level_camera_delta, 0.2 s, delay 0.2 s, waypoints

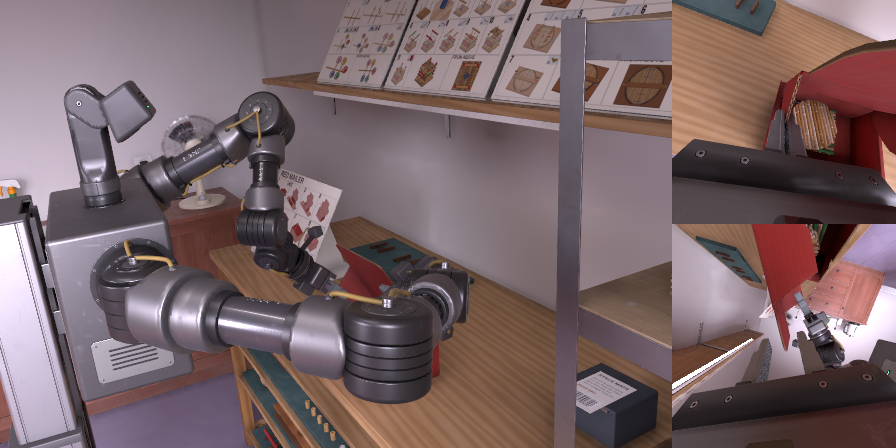R 68 473 1101, -31 27 91, -78 47 -41, 36. L -39 579 1307, 62 70 35, 52 -3 -86, 2. Base. Camera 720, -3 30 95, 100 9 0

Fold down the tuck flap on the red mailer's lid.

R495505525500500500496 L499501500500500500498 B500500500
